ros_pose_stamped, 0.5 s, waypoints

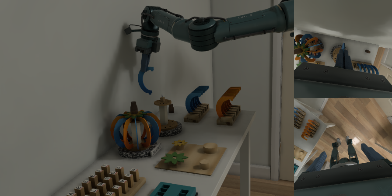R 345 -73 406, 0 0 -100, 0 -100 0, 110. L 540 539 251, 21 15 -97, 58 -82 0, 2. Base. Camera -688 1134 518, 87 -42 -27, -46 -89 -8
right_pose: {position: {x: 0.3452, y: -0.0726, z: 0.4061}, orientation: {x: -1.000, y: 0.001, z: 0.000, w: 0.000}}
right_gripper: {position: 0.1100}
left_pose: {position: {x: 0.5401, y: 0.5392, z: 0.2506}, orientation: {x: -0.945, y: -0.301, z: -0.122, w: 0.041}}
left_gripper: {position: 0.0022}
base: {forward: 0.0000, left: 0.0000, turn_left: 0.000}

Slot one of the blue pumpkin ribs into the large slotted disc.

right_pose: {position: {x: 0.3452, y: -0.0725, z: 0.4061}, orientation: {x: -1.000, y: 0.001, z: 0.000, w: 0.000}}
left_pose: {position: {x: 0.5331, y: 0.5339, z: 0.1626}, orientation: {x: -0.944, y: -0.306, z: -0.122, w: 0.038}}
left_gripper: {position: 0.0002}
base: {forward: -0.0001, left: 0.0007, turn_left: -0.001}
